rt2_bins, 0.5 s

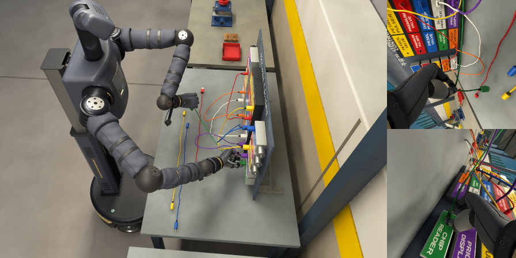R 661 -224 75, 90 -7 -44, 5 100 -6, 4, tips 17 34 124, 16 61 126, 6 45 63, -10 43 56, -22 42 51. L 441 98 166, 16 80 -57, -98 19 0, 0, tips 16 -41 125, 17 -51 125, 7 -45 63, -10 -43 56, -22 -42 51. Base. Camera 435 -960 1260, 0 62 -78, 100 -1 0

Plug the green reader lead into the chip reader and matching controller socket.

0 128 128 128 128 128 128 255 128 128 128 128 128 128 128 128 128 128 128 128 128 128 128 127 129 124 127 129 130 255 128 128 128 128 128 128 128 128 128 128 128 128 128 128 128 128 128 128
